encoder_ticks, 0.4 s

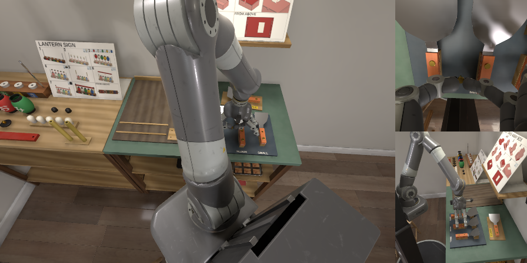R joints 5 24 -58 132 21 46 34, 267 -325 88, 0 0 -100, -69 -73 0, 4, tips 0 -15 158, 30 113 167, 0 13 160, -30 111 167. Torso joints 734. Base. Head -40 56. Camera -5 111 771, 43 -36 -83, -64 -77 0
2104,2319,1383,3549,2281,2574,2436,4,0,-15,158,30,113,167,0,13,160,-30,111,167,734,0,0,2048,1598,2683

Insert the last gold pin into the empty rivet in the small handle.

2307,2372,1429,3467,2291,2615,2277,2,0,-14,157,30,117,164,0,11,159,-30,111,167,734,0,0,2048,1598,2683
